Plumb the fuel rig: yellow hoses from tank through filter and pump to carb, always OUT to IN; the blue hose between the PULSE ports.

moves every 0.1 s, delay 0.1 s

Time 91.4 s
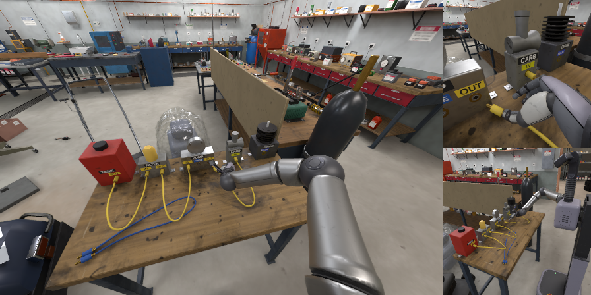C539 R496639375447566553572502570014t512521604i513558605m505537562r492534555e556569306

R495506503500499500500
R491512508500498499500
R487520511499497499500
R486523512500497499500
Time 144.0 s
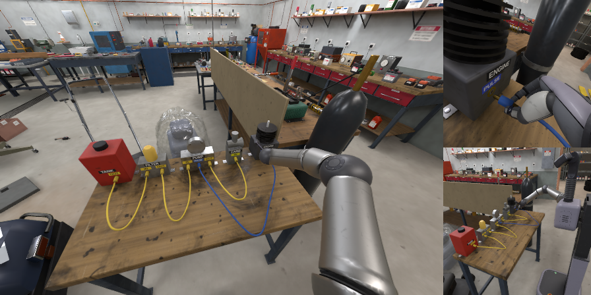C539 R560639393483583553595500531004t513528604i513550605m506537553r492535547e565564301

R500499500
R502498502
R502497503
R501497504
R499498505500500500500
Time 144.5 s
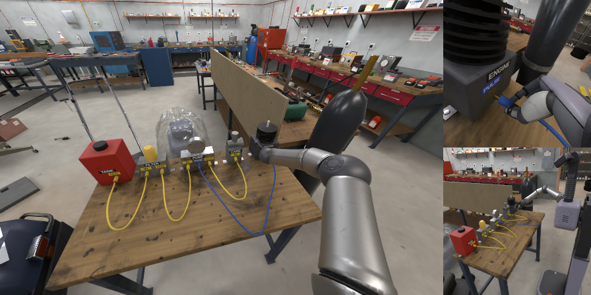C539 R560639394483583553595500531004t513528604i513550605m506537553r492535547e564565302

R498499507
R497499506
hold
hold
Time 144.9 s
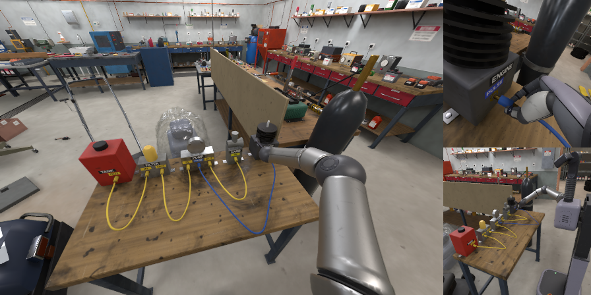C539 R560639396483583553595500531004t513528604i513550605m506537553r492535547e563566303

hold
R499499500
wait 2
R497498501
R495498503
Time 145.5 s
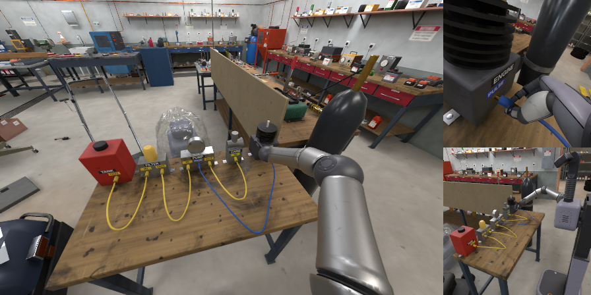C539 R560639396483583553595500531004t513528604i513550605m506537553r492535547e563566303

R493498505
R492498508
R492498510500500502500
R493497510499500505500
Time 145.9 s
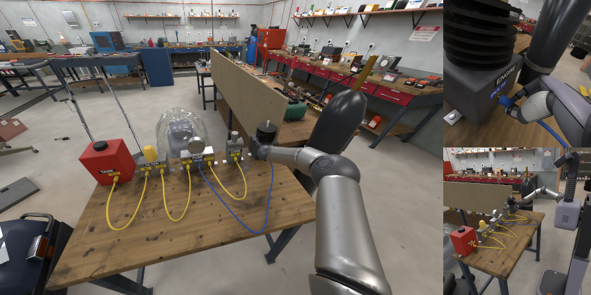C539 R559639398484583553595500530004t513528604i513550605m506537553r492535547e560567304

R493498511498500510500
R493498511497499515500
R494499511496499520500
R494498510496499523500
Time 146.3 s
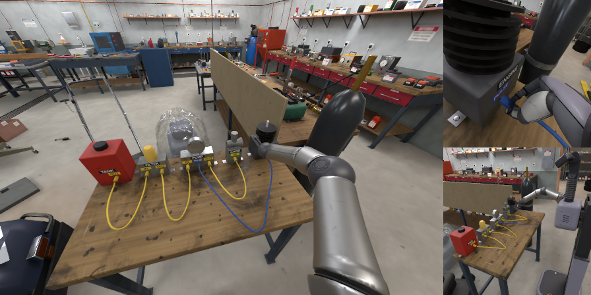C539 R558639400476583550595510529003t512528604i513551605m506537553r492535547e561569305

R495499508496499524500
R496498507496498523500
R498499503498498517500
R500500498
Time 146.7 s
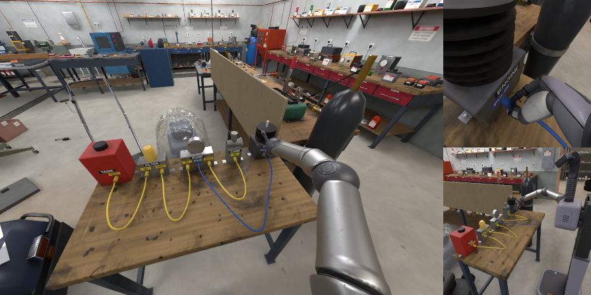C539 R558639401456577546590535527003t510528604i513551605m506537553r492535547e564573303

R499500497
hold
R498499499
hold
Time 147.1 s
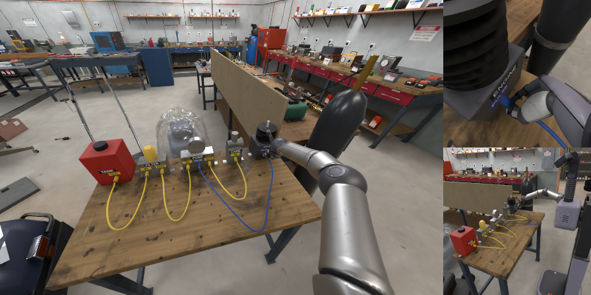C539 R559639399452575546587540528003t512528604i513551605m506537553r492535547e567573301

hold
R499499499500500500500
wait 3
Rt503525489i505476488r500501500
Rt501511497i502489497
Rt500499500i500501500r500499500
R498499498t500498500i500502500r500499500
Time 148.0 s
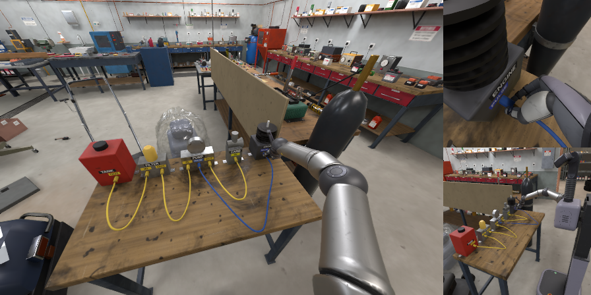C539 R559639399452575546587540528005t512527604i513551605m506537553r492536547e568573301

R498499499500500501500t500497500i500503500
Rt500497500i500503500
Rt500490500i499510500m500500502r500499503
Rt501490500i500511500m500500505r500499504
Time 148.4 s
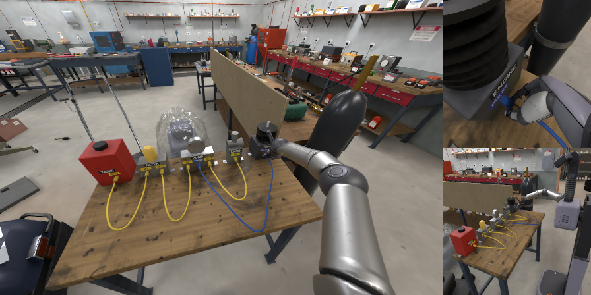C539 R559639399451574545587540528009t512524604i513555606m506537553r492535547e568573301

Ri500507500r500499505
Rm500500505r500499505
Rt500499500m500500504r500500504
Rm500499504
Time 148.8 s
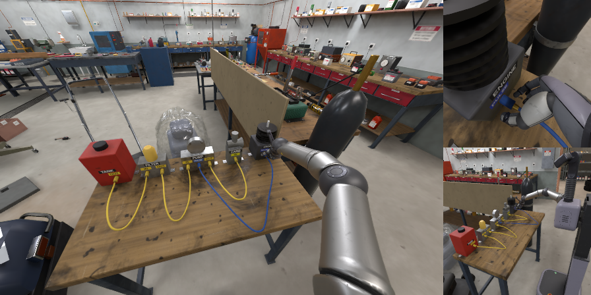C539 R559639399451574545587540528023t513515604i513564606m506537559r492533553e568573301

hold
R501496497r500500501
R502494496
R505488493501500498500
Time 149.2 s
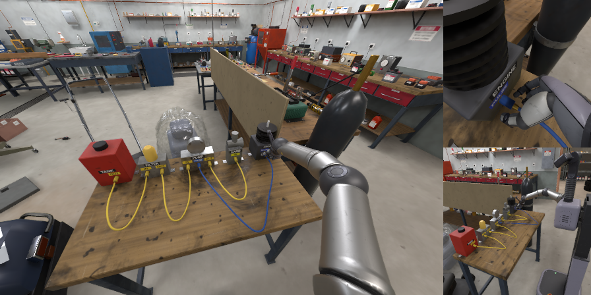C539 R559639398451574545587540528023t513514604i513564606m506536562r492534555e569572300

R508482490501500496500
R510475484501499494500
R511469477502500492500
R510465470502500490500
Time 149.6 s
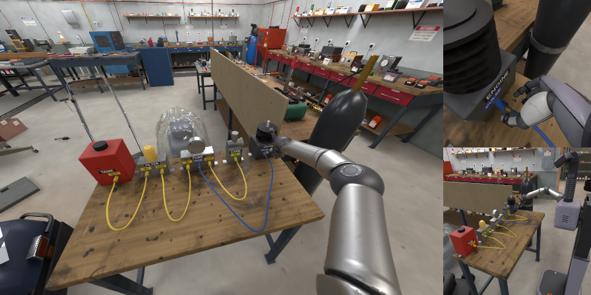C539 R562634396454576546589536529023t513514604i513564606m506536562r492534556e572569298

R509462464503500489500
R508462462503500488500
R507464463502500489500
R505469468502500491500
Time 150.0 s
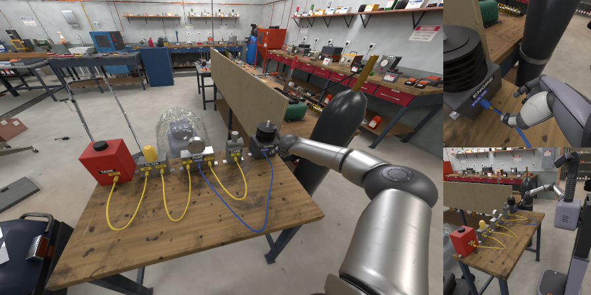C539 R566622385463579548592525529023t513514604i513564606m506536562r492534556e581561289

R504475474501500492500
R502483483
hold
hold
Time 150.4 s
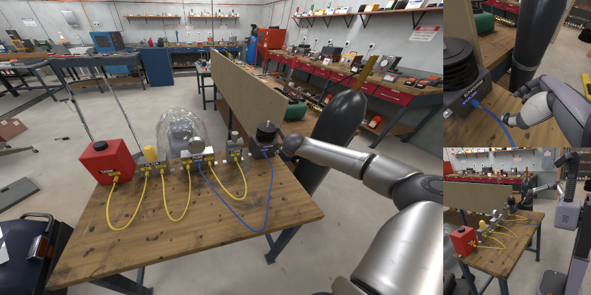C539 R567615377470581550594517530023t513514604i513564606m506536562r492534556e587558281

hold
R499499499
hold
hold
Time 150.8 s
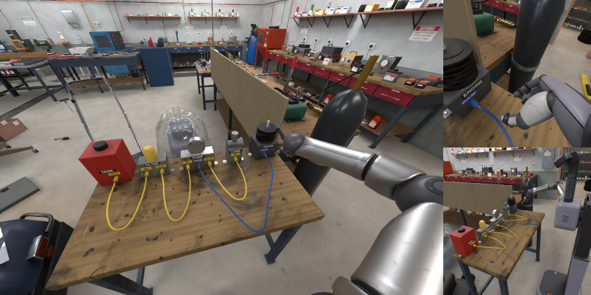C539 R567615377470582549594517530023t513514604i513564606m506536562r492534556e588558281

hold
hold
hold
hold
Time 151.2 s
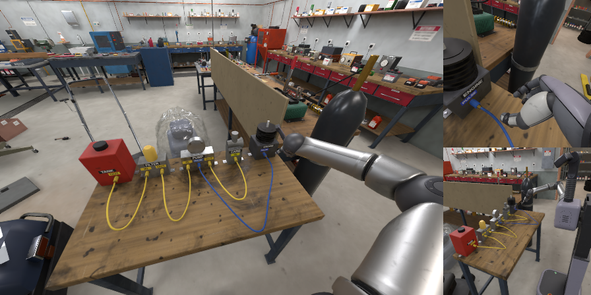C539 R567615377470582549594517530023t513514604i513564606m506536562r492534556e588558281

done
